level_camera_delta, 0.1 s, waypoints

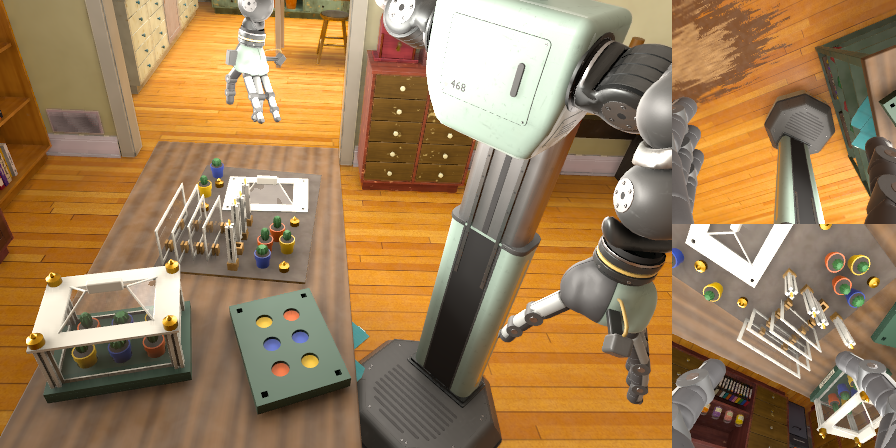R -191 497 1078, -15 98 -12, 67 2 -74, 88, tips 0 -57 145, 23 103 129, 0 49 146, -23 103 129. L 320 469 366, 1 100 0, -91 0 41, 126, tips 0 76 145, 23 -74 147, 0 -74 147, -23 -74 147. Base. Camera 847, 4 61 79, 100 -6 0

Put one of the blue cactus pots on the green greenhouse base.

R472550549498501511477t500511500i500500500m500486500r500500500 L501501499500501500500 B500500500
